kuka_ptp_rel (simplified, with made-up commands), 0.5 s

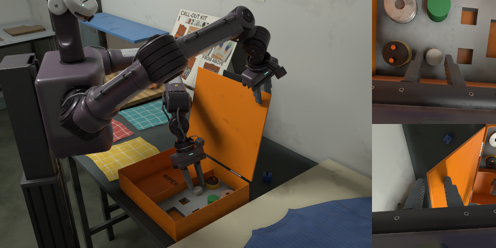R joints 132 28 -120 78 -64 38 30, 612 -129 1134, 24 30 -92, -85 -40 -35, 32. L joints 89 12 -107 107 -52 -17 -65, 390 -111 834, 17 -37 -91, -91 -42 0, 35. Torso joints 684. Base. Camera 175 -1244 1646, 15 88 -45, 98 -20 -6

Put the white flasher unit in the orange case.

R: PTP_REL {A1 0.63, A2 -0.25, A3 -0.96, A4 0.17, A5 0.84, A6 0.60, A7 0.52}
R: GRIP(31.6)
L: PTP_REL {A1 6.57, A2 12.91, A3 1.88, A4 14.15, A5 -4.27, A6 3.97, A7 1.38}
L: GRIP(37.8)
